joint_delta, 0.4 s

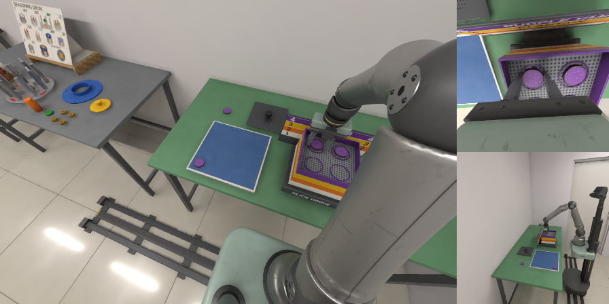R joints -18 17 -19 114 7 50 -5, 482 10 167, 0 0 -100, 0 -100 0, 47. Torso joints 507. Base. Camera -1 175 687, 53 20 -83, 36 -93 0

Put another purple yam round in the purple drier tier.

R499496499498498506502510 B500500500
